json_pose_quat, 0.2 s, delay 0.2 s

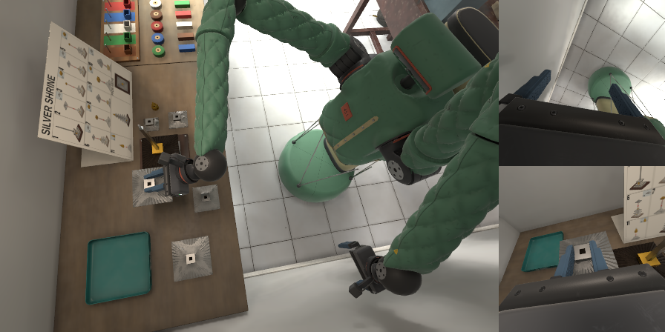R 933 2 215, 86 -20 -47, -22 -97 0, 29. L 440 456 130, 0 0 -100, 0 -100 0, 110. Base. Camera 772 230 880, -19 -25 -95, -92 38 9
{"right": {"position": [0.933, 0.002, 0.215], "rotation": [0.059, 0.851, -0.095, 0.513], "gripper": 0.029}, "left": {"position": [0.440, 0.456, 0.130], "rotation": [0.001, -1.000, 0.000, 0.001], "gripper": 0.110}, "base": [0.000, 0.000, 0.000]}

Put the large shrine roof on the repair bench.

{"right": {"position": [0.935, 0.027, 0.116], "rotation": [0.058, 0.851, -0.095, 0.512], "gripper": 0.000}}
